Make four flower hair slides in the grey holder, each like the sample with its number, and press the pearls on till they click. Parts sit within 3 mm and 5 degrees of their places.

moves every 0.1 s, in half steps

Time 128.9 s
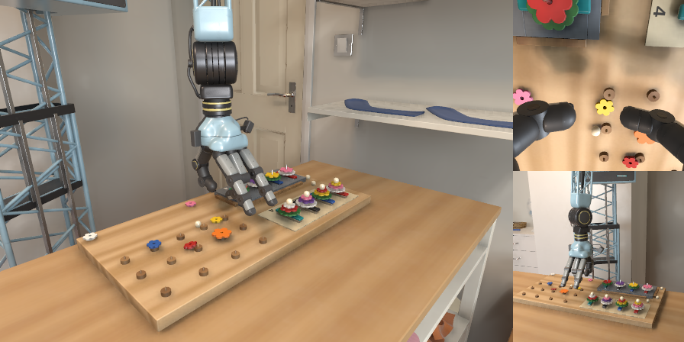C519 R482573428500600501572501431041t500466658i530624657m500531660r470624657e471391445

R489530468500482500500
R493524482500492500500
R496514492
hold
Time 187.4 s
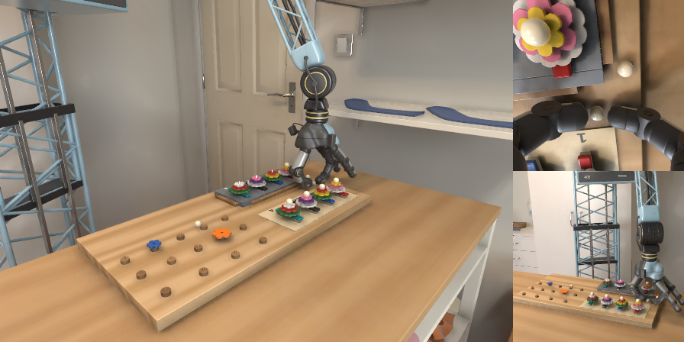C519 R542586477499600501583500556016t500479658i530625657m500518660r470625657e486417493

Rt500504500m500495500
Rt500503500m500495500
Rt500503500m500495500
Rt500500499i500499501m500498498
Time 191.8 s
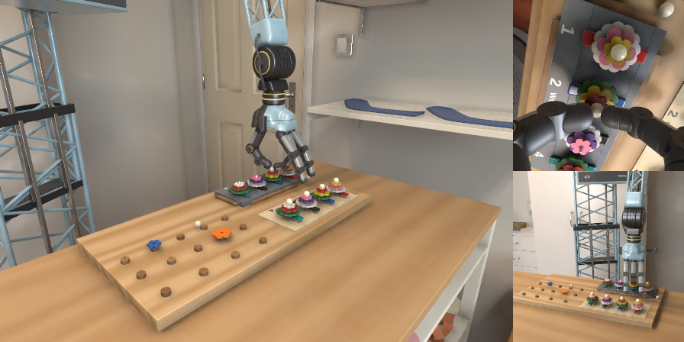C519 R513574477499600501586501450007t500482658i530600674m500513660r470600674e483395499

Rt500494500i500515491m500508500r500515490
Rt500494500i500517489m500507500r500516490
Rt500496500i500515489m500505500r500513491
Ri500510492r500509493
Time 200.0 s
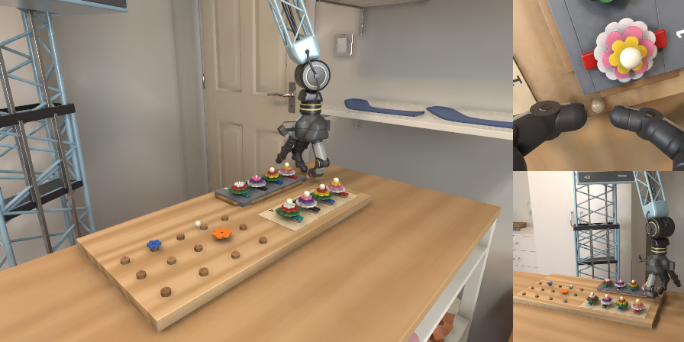C519 R540583490500600501458499591021t500477658i530623659m500521660r470625657e485411484

R498522500
R500514500
R500506500498500500500
hold
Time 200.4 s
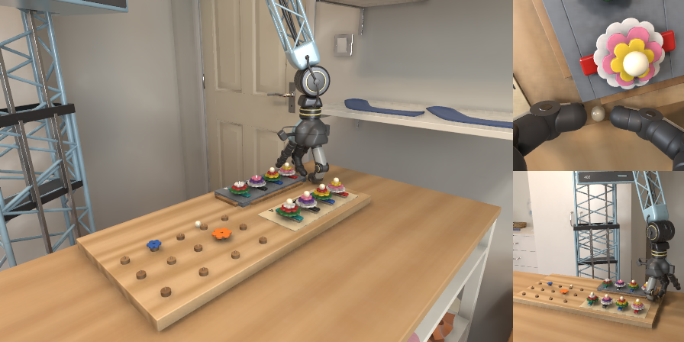C519 R540586490500600500458500591021t500477658i530623659m500521660r470625657e485415485

hold
hold
Rt500503500i500502498m500496500
Rt500504500m500495500
Rt500504500m500495500
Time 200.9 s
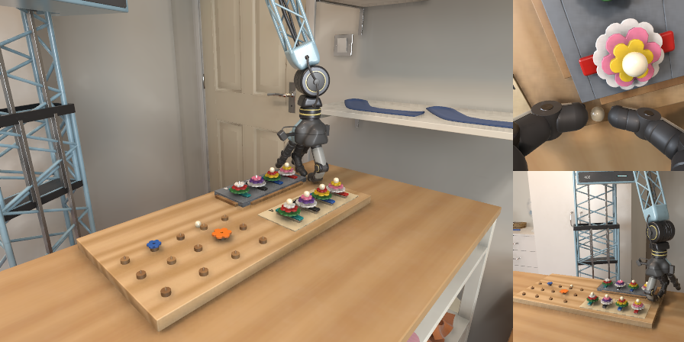C519 R540586490500600500458500591016t500479658i530622659m500518660r470625657e485415485

Rt500504500m500494500
Rt500504500m500494500
Rt500504500m500494500
Rt500500499m500499499
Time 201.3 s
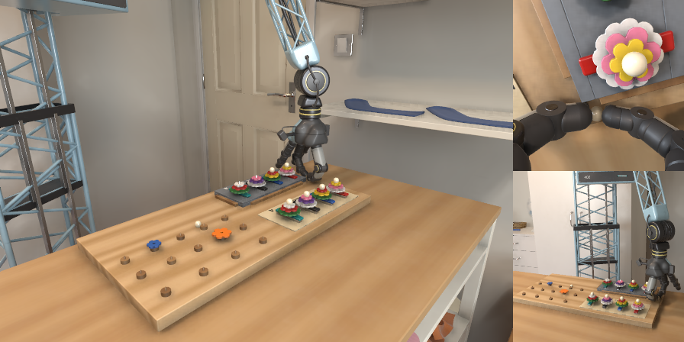C519 R540586490500600500458500591008t500482659i530622660m500513661r470625657e485415485

R500500500t500501498i500501499m500496497r500498502
Ri500496503m500495496r500493506
Rt500503498i500494505m500494497r500492507
R500496500i500494505m500495498r500492507
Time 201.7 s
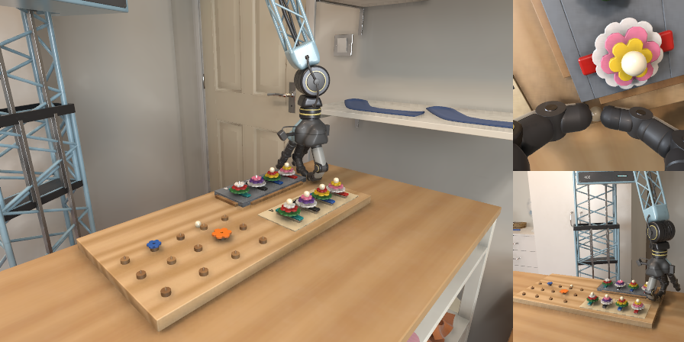C519 R540585490499600500458500591007t500482658i530618663m500512659r470619662e485415485

R500488498i500494504r500493506
R498478498500500500500i500495504
R496466496r500496503
R486456491500496500500i500496503
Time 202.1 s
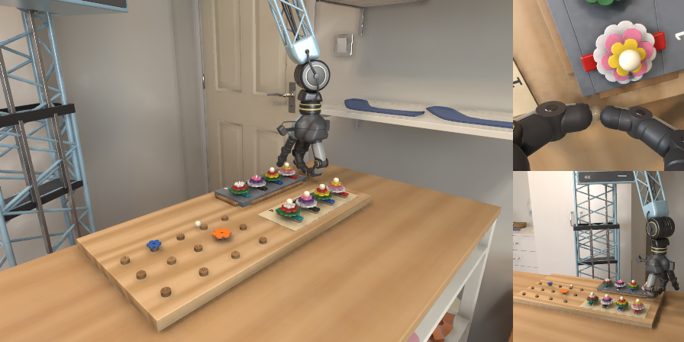C519 R539581490500600500458499591007t500482657i530613667m500512660r470611668e485410485

R473452483500492500500i500498501
R459452472500490500500
R443454462500486500500
R430460455500482502500i500497502
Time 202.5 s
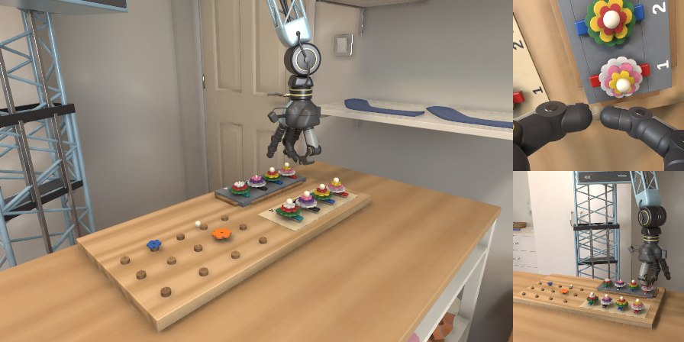C519 R531571484500600500451500587006t500482657i530610669m500512660r470611668e482397480

R420468449500478502500i500495503
R414478445500476502500
R412490443500478502500
R422502449500480502500i500497501
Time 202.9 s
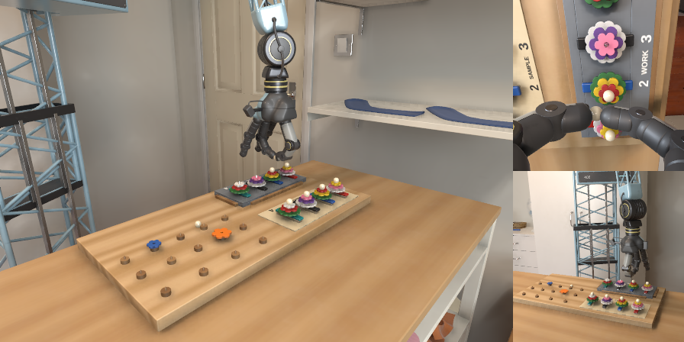C519 R512566473500600500437500578006t500482657i530605671m500512660r470611668e478386470

R435514460500482500500
R455522472500488500500i500497501
R475526485500494502500i500497501
R490520494
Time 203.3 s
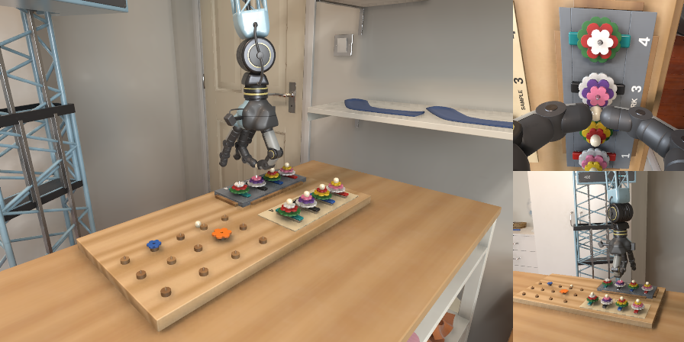C519 R502570466500600500430500571006t500482657i530601673m500512660r470611668e477388465

hold
R500502500500500500500
hold
hold
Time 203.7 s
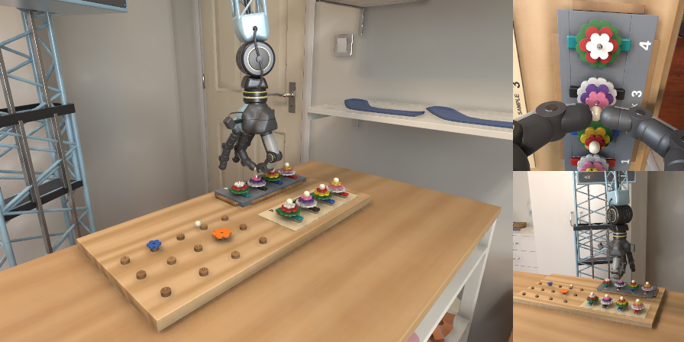C519 R502571466499600500430499571006t500482657i530600673m500512660r470611668e477389465

R500504500
R498510500
R498514500
R500514500
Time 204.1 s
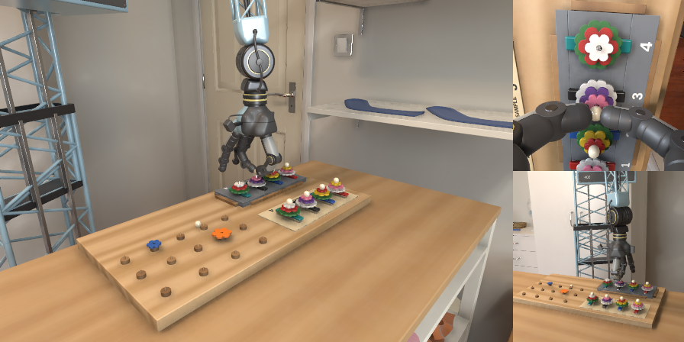C519 R502573466499600500430499571006t500482657i530600673m500512660r470611668e478391465

R500510500
R498508500
hold
hold
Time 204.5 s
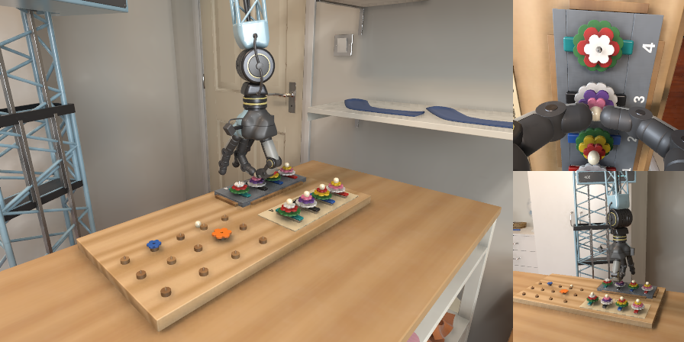C519 R502575466499600500430499571006t500482657i530600673m500512660r470611668e478393465

hold
Rt500502499m500498499
Rt500500501m500499500
Rt500499500m500501500
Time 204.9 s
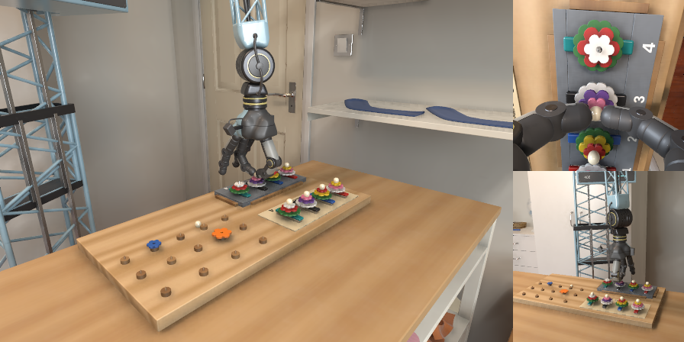C519 R502575466499600500430499571007t500481658i530600673m500512660r470611668e478393465

hold
Rt500499499m500501499
Rt500498500m500501500
Rt500494500i500502499m500505500r500501499
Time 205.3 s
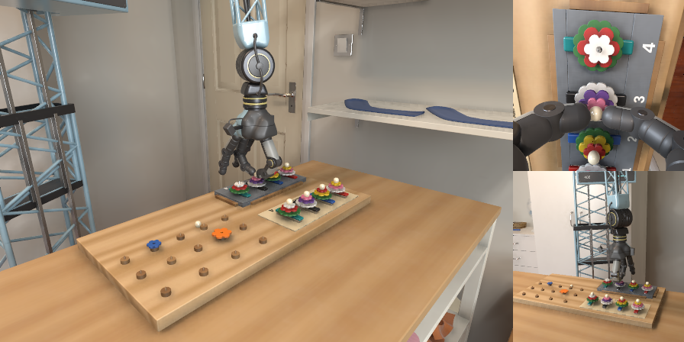C519 R502575466499600500430499571010t500480658i530600673m500514660r470611668e478393465

Ri500512493m500507500r500507495
Rt500497500i500515491r500510492
Rt500500501i500515491m500504500
Rt500501500i500511492r500509493
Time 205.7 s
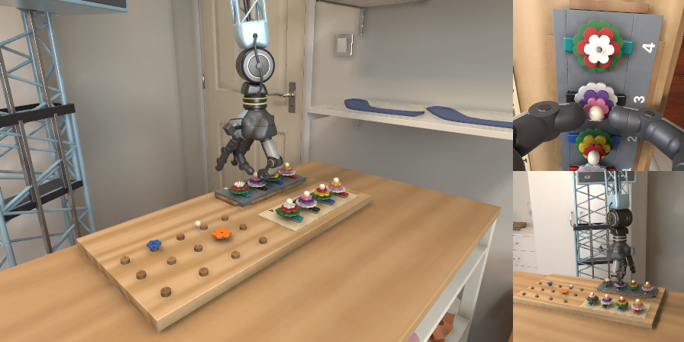C519 R502575466499600500430499571021t500476658i530616664m500520660r470617663e478393465

Ri500510493r500508493
R500496500r500505496
R500488500i500505496r500503497
R496480504
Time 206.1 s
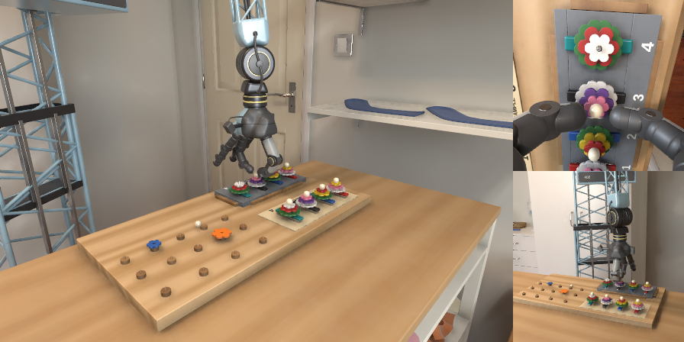C519 R502573466499600500430499571021t500477658i530624657m500521660r470623659e478391465

R490476512r500502498
R485482515r500504496
R483496517
R487508514
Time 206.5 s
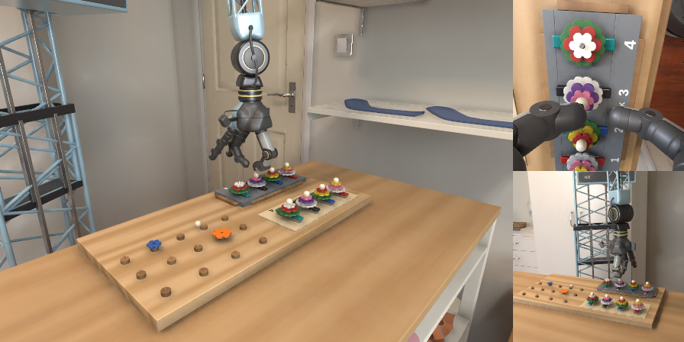C519 R498571469499600500430500571021t500477658i530625657m500521660r470622659e478388468

R496512508r500504496
R498512502r500503497
R500512500
R500514500
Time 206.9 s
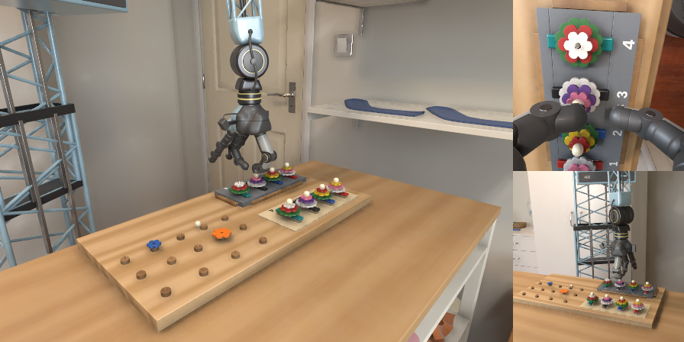C519 R498573470500600500430500571020t500478656i530625657m500521660r470621660e479390469

R498518502
R498520502t500499503
R496524502
R496524502t500497506r500503497
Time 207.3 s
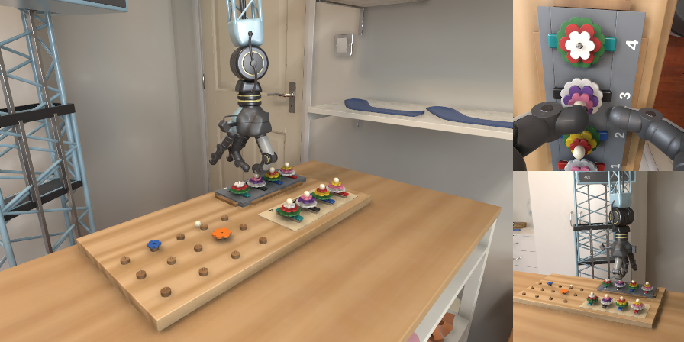C519 R499574469501600499430501571018t500479653i530625657m500521660r470621660e479391471

hold
Rt500495508
Rt500495509r500503497
Rt500494509
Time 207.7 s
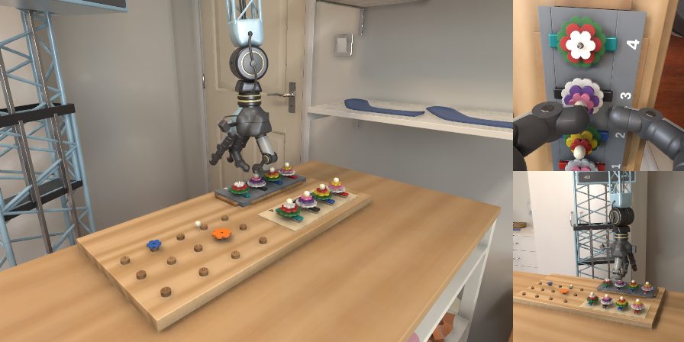C519 R499574469501600499430502571018t500480654i530625657m500521660r470620661e479391471

R494516504t500493510
R494508504t500492511r500503497
R492496498t500492510
R492482492504504504500t500492509r500503497
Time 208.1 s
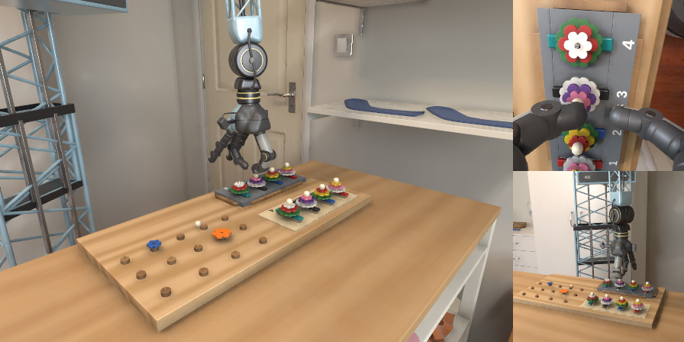C519 R498572470500600499430501571022t500476661i530625657m500521660r470618663e479389471

R487478473504514502500r500507494
R476482451504526502500t500498500
R466490437502532502500t500504495r500508493
R465496431502534502500t500505494r500503497
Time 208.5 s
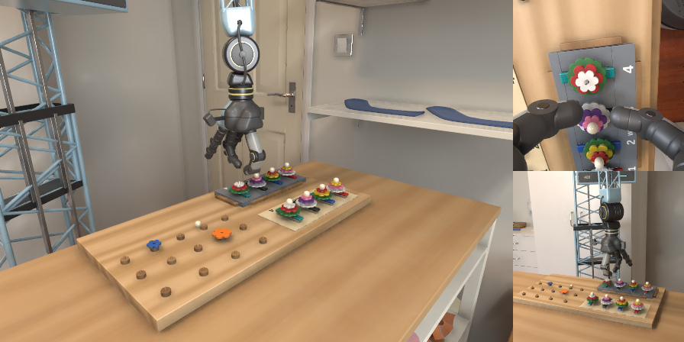C519 R492569459499600501445499583024t500474662i530625657m500521660r470625657e475385461

R465502433504536502500t500504495
R465504433504536502500
R465506431502536502500
R465508431502534500500
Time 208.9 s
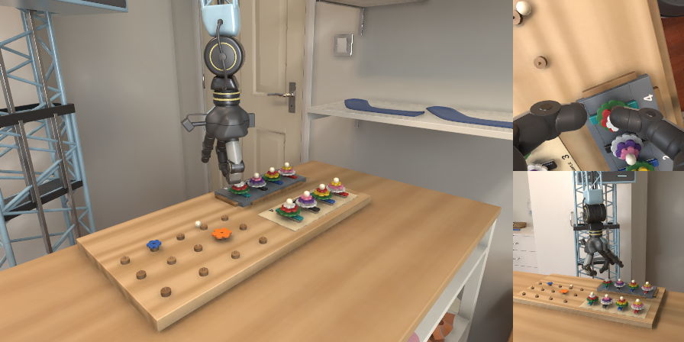C519 R485569444498600503470496595021t500477658i530625657m500521660r470625657e469386445

R465510433502534500500
R465512431502536500500
R465514431502536500500
R465516433502534500500
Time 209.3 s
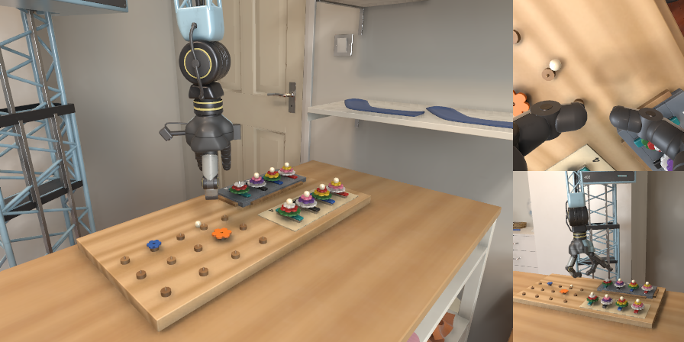C519 R477572429499600505496495600020t500477658i530625657m500521660r470625657e462388429

R466518439502532500500
R470520445502530500500
R478520455502524500500
R485518471500514500500
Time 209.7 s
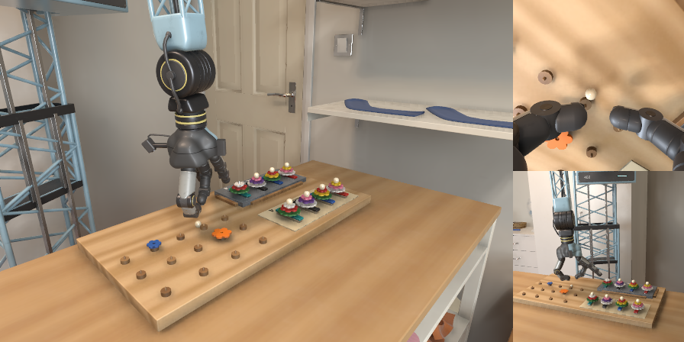C519 R471576418500600507516493598021t500477658i530625657m500521660r470625657e454393417

R490514488500506500500
R498506496
hold
hold
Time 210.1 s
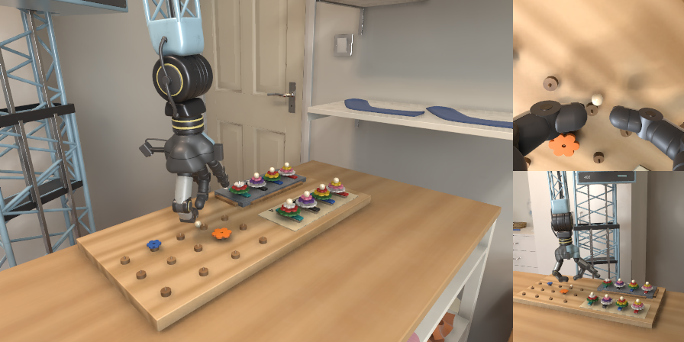C519 R471578417501600507518493598021t500477658i530625657m500521660r470625657e453395415

hold
R502506502
R502512502500502500500
R502520502
